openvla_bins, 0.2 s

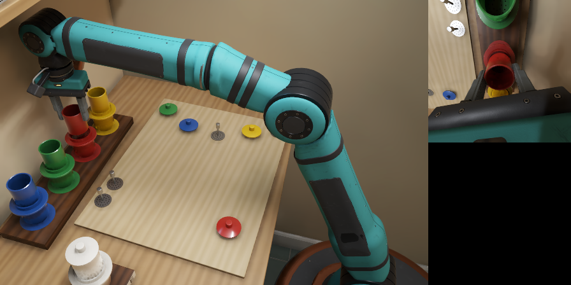R -356 -71 963, 0 73 69, -100 -5 6, 50. Camera 768, 0 -73 -69

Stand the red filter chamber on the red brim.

128 134 132 128 128 128 103
